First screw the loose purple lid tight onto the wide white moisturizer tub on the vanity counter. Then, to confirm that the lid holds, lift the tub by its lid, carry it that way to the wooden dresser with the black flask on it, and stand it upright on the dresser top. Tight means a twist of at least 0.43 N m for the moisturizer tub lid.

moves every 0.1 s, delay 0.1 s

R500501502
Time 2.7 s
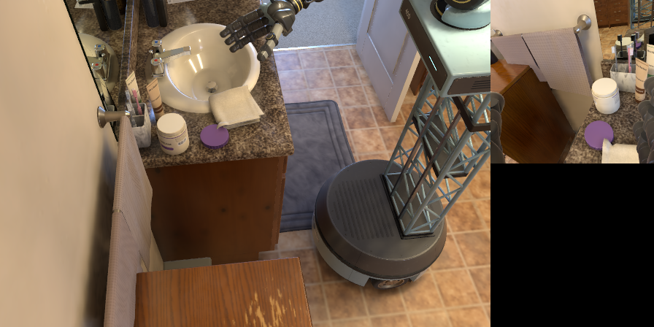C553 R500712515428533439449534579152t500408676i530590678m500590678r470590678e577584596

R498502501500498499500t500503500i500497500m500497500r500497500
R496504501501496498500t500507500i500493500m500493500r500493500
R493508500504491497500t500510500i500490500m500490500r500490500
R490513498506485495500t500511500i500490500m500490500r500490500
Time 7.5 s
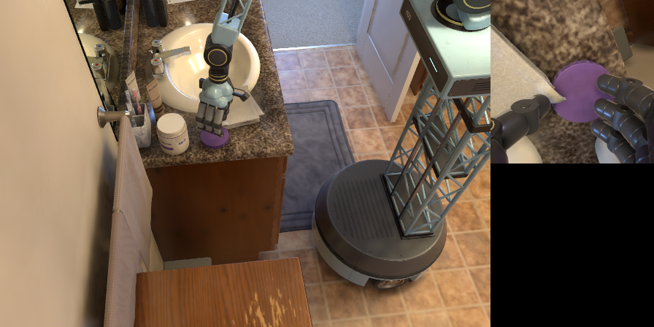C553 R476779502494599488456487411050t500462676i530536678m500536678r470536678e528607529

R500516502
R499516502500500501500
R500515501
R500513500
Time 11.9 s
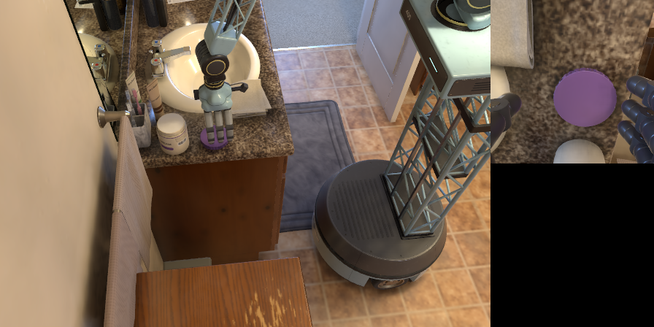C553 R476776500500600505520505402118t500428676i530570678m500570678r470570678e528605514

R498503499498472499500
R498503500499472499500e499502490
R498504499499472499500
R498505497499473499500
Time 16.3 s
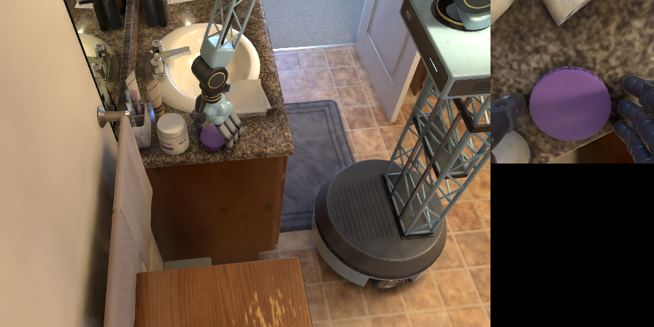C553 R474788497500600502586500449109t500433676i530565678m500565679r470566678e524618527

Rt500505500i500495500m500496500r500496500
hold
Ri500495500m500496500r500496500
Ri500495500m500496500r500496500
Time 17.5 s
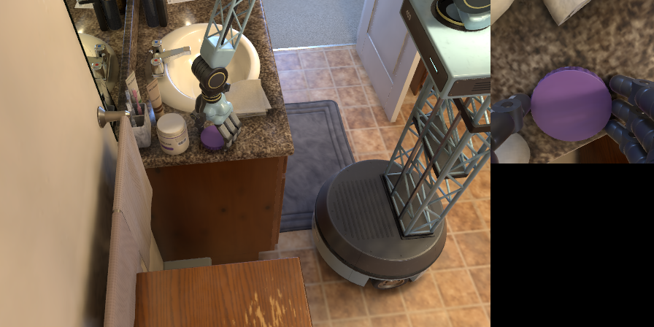C553 R474788497500600502586500449092t500440676i530550678m500556678r470552678e524618527

Ri500495500r500495500
Ri500495500r500495500
Ri500495500r500500499
Ri500495500r500501500
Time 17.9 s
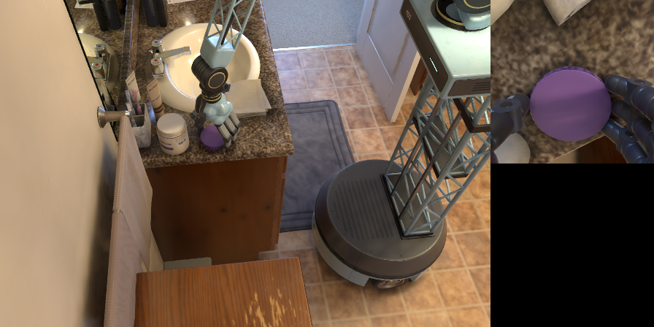C553 R474788497500600502586500449095t500438676i530545678m500557678r470549678e524618527

Ri500495500
Rt500508500i500498500m500498500r500497500
Rt500520499i500493499m500491500r500490499
Rt500531496i500487497m500485499r500484498
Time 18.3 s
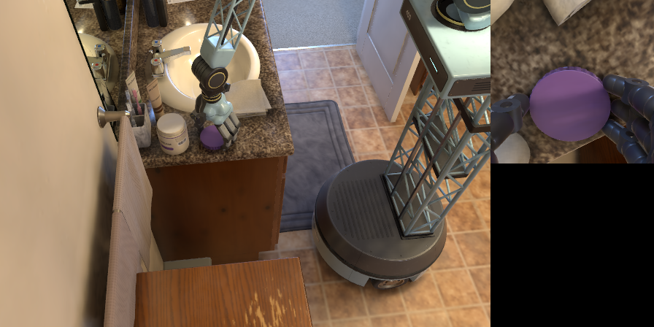C553 R474788497500600502586501449093t500439676i530543678m500556678r470549678e524618527

Rt500532496i500484497m500485499r500483498
R500500501t500532496i500482497m500483499r500481498
R500493501
R499483501500499500500
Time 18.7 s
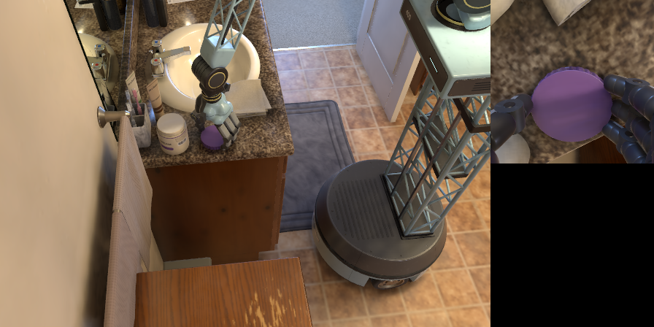C553 R474787497500600502586500449089t500442676i530543678m500555678r470548678e524618527

R499467501500495500500
R499454501500489500500
R499448501500485499500
R496449500500482499500
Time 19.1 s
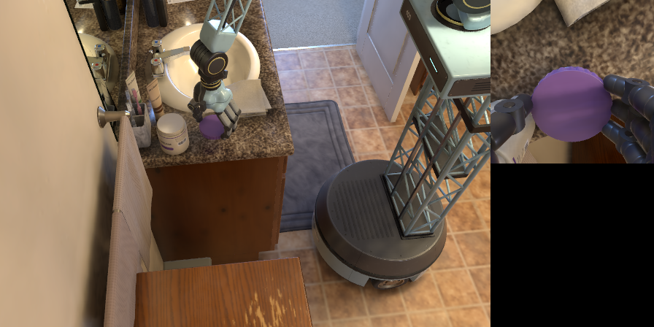C553 R474768496500600502592501462089t500442676i530543678m500554678r470548678e530603532

R481459499499481499500
R464473497499481499500
R451491495500481499500
R447504494500481499500
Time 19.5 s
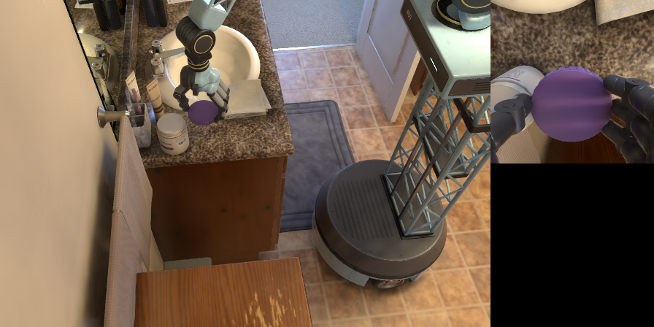C553 R463755495500600501599500486089t500442676i530543678m500554678r470548678e533600537

R450508493500483499500
R457507494500485500500
R470505496500489501500
R482504499500494501500
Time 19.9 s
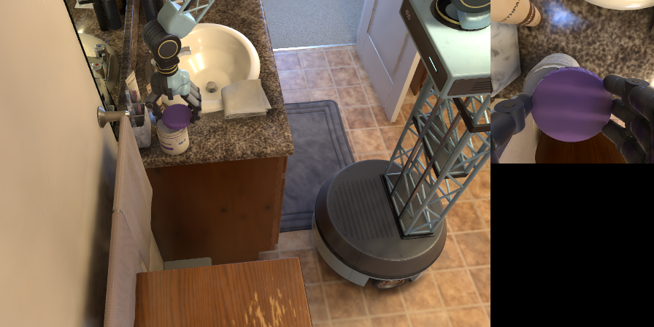C553 R444757492502600501599498511089t500442676i530542678m500554678r470548678e526616538

R491502500
hold
R499502502500500501500
hold
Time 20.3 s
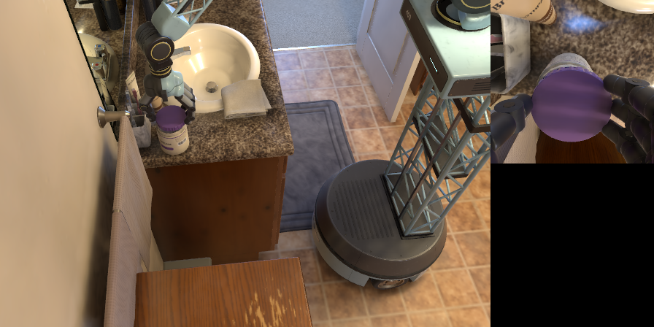C553 R441757492501600502599499514089t500442676i530542678m500554678r470548678e524620537

hold
R498504501
R496507501
R497509501
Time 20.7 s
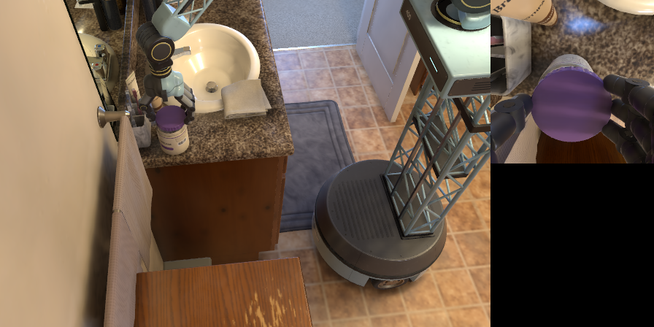C553 R440759492500600502599499514089t500442676i530542678m500554678r470548678e524622536

R499508501
R500507501
R500507501
R499508501
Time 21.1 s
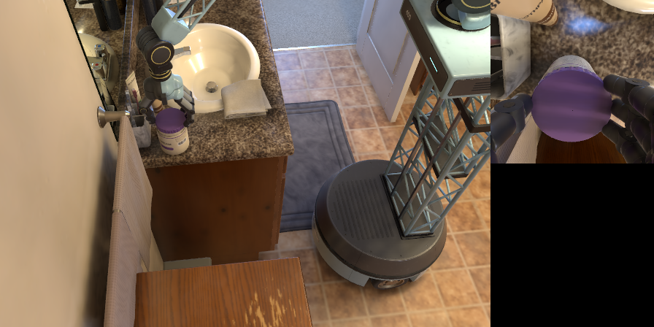C553 R440761492500600502599499514089t500442676i530542678m500554678r470548678e523623536

R499508501
R500507501
R500506502
hold
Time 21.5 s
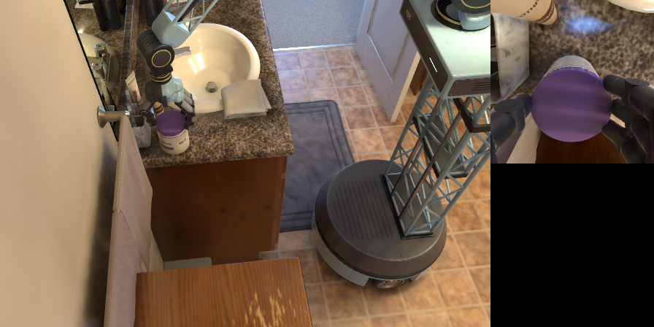C553 R439763492500600502599499514089t500442676i530542678m500554678r470548678e523625536

hold
hold
R500506502499504500500
R500508501499510500500
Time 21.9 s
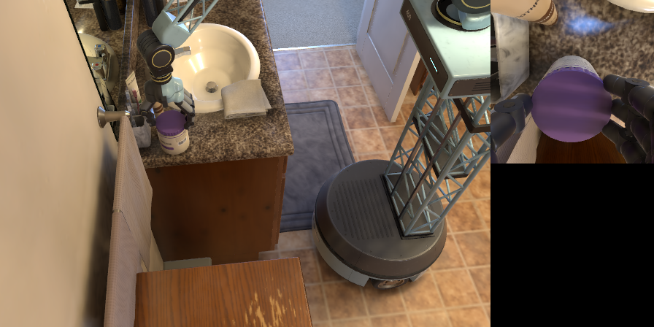C553 R439763492500600502599500513088t500442676i530542678m500554678r470548678e523625536

R501508501500519500500
R501509501500525500500
R501509501500528500500
R501509501500528500500
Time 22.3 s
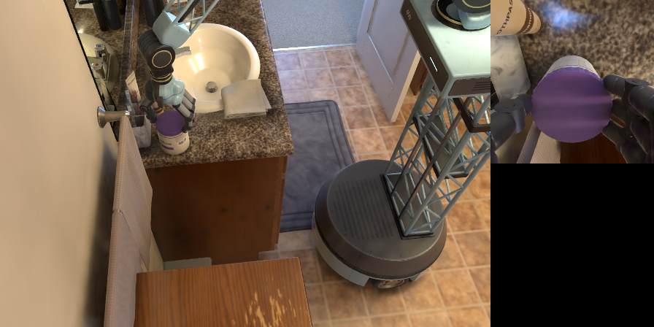C553 R440764492500600502599500484088t500442676i530542678m500554678r470548678e523624533

R500510501500528500500
R500509501499529500500
R500509501499529500500
R500510500500528500500
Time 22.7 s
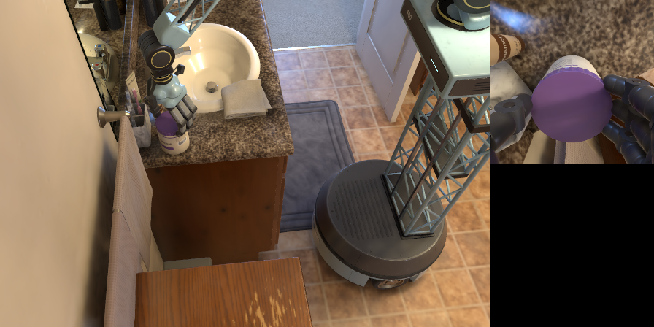C553 R440764492501600501581500441088t500442676i530542678m500554678r470548678e523622528

R500509500500528501500
R500509500500529501500
R500510500500529500500
R499510500500528500500
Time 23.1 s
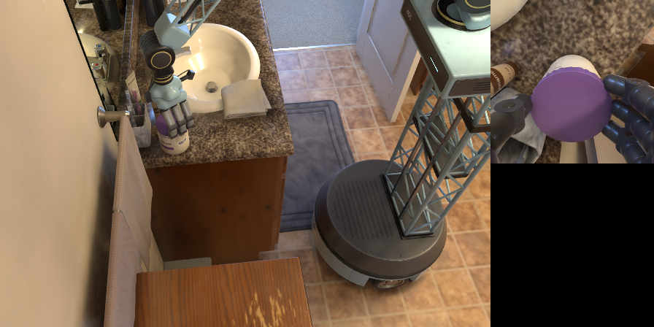C553 R440764491500600501554501416088t500442676i530542678m500554678r470548678e523620524

R499510500500528500500
R499509500500529501500
R499509500500529501500
R499510500500528500500
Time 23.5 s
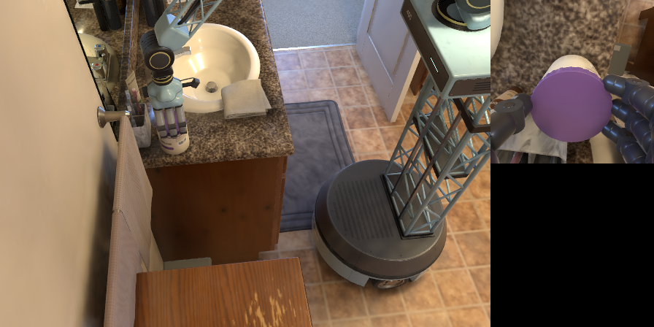C553 R440764491500600501514501401088t500442676i530542678m500554678r470548678e523619520

R498510500500528500500
R498509500501528500500
R498510500501528501500
R498510500500529501500
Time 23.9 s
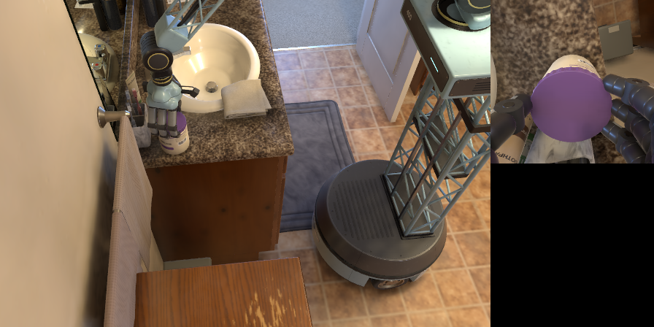C553 R440764490501600501474501404088t500442676i530542678m500554678r470547678e523619514

R498510500500529500500
R498510501500528500500
R498510501500528500500
R498510501501528500500
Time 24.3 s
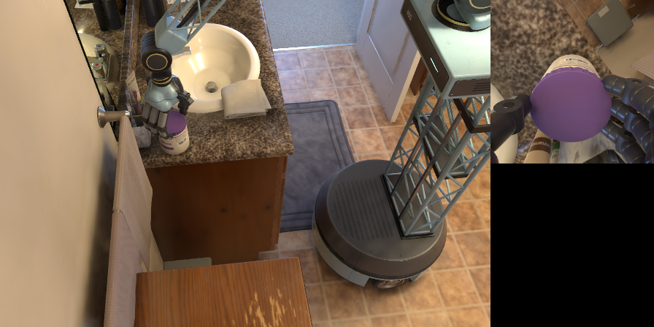C553 R440764490500600501436501423088t500442676i530541677m500553678r470547678e524618510

R498510501501529500500
R498510501500529501500
R498510501500528501500
R498510502500528500500
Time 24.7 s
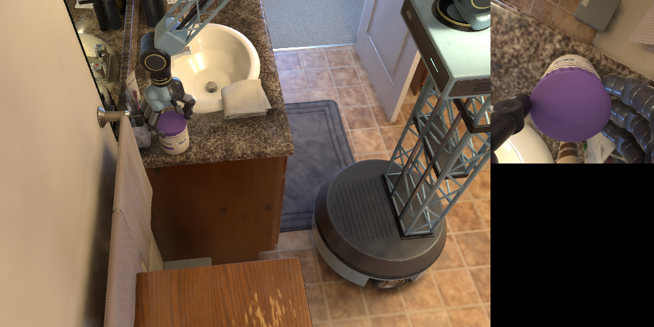C553 R439764490500600501408501461088t500442676i530541677m500553678r470547678e524618503

R498510502500528500500
R498510502501529500500
R498510502501529501500
R498510502501528501500
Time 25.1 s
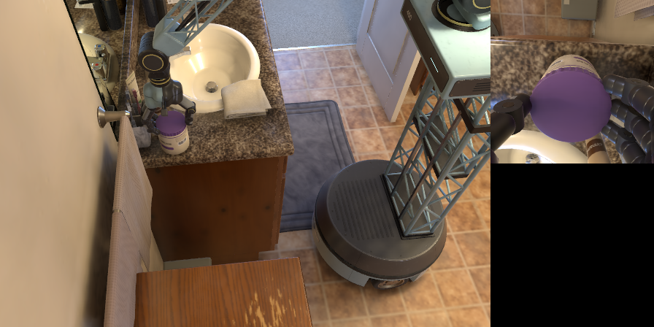C553 R439764490500600501400500502088t500442676i530541677m500553678r470547678e525619498

R499510502500528500500
R499510502500529500500
R499510502501529501500
R499510502501528501500
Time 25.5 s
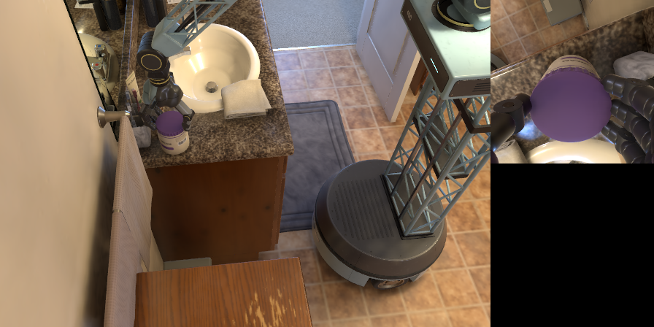C553 R439764490501600501407500538088t500442676i530541677m500553678r470547678e525620496

R499510502501528500500
R499510502501528500500
R499510502501529500500
R499510502501529501500
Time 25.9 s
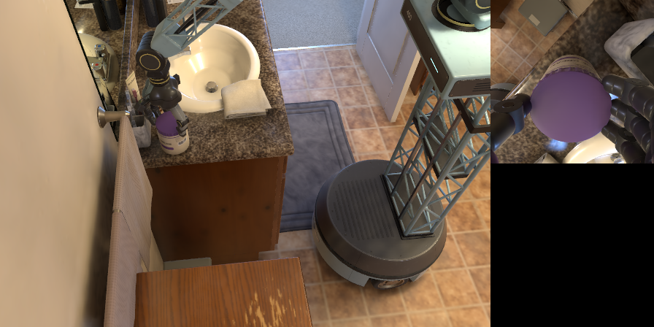C553 R438764491501600501430500572088t500442676i530541677m500553678r470547678e525622491

R500510502501528501500
R500510502501528500500
R500510502501529500500
R500510503501529500500
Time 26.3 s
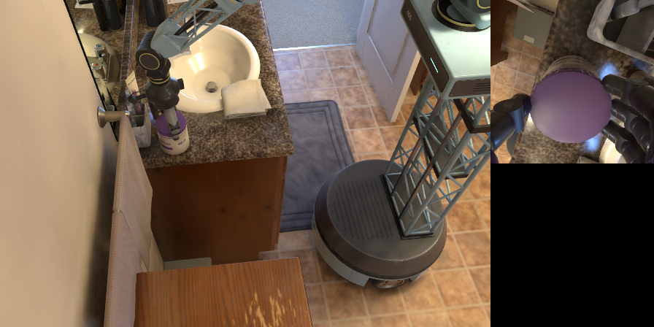C553 R438764491500600501465500594088t500442676i530541677m500553678r470547678e526623487

R500510503501529500500
R501510503501524500500
R501510503500517500500
R501510503500512499500
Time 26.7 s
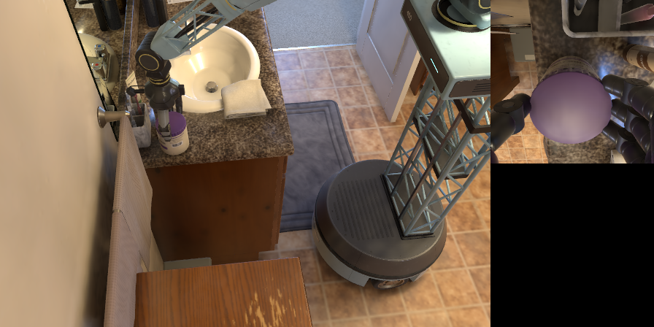C553 R438765491500600501501499600088t500442676i530541677m500553678r470547678e527624483

R501510503500511499500
R502511503500511499500
R499501501500497500500
hold
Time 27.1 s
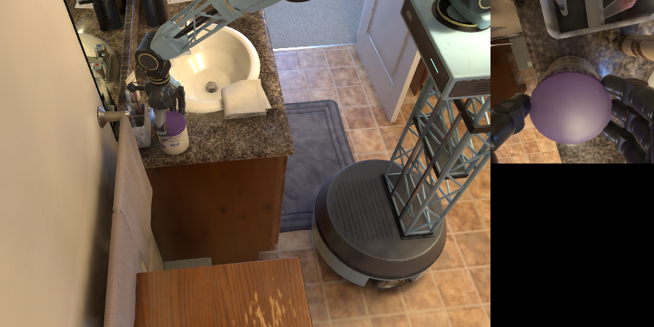C553 R438765492500600501514499599088t500442676i530541677m500553678r470547678e527625481

hold
hold
hold
R500507501500501500500
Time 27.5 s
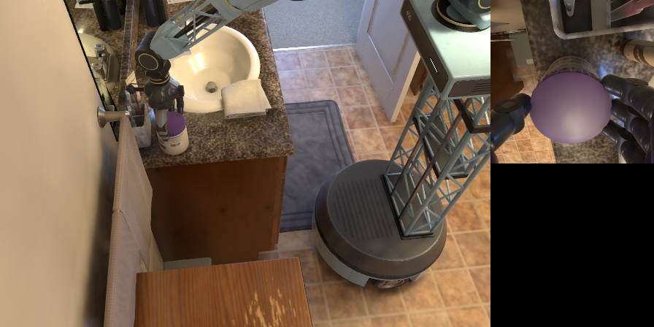C553 R438765491500600501508499600088t500442676i530541678m500553678r470547678e527625482

R500512502500503500500
R501515502500505500500
R501518502500506499500
R501519502499509499500
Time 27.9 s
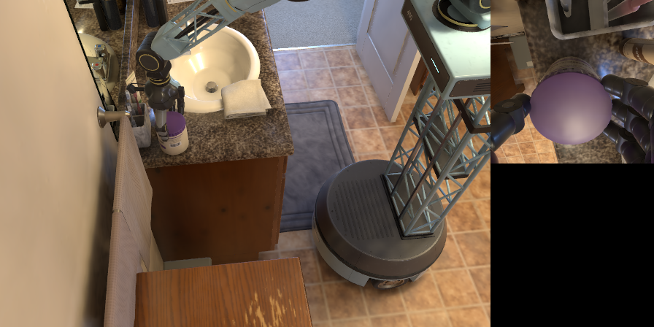C553 R438765491499600502512499599088t500442676i530541678m500553678r470547678e527625482

R501519502499513499500
R501519502500515499500
R501519502500515499500
R501519502500513499500
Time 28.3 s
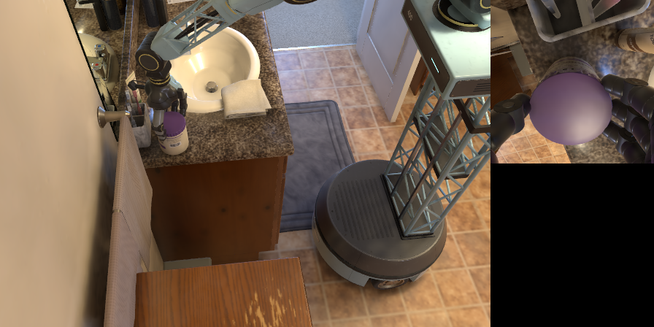C553 R438765491499600502527499596088t500442676i530540677m500553678r470547678e527626481

R501519502500511499500
hold
hold
R501509502499502499500
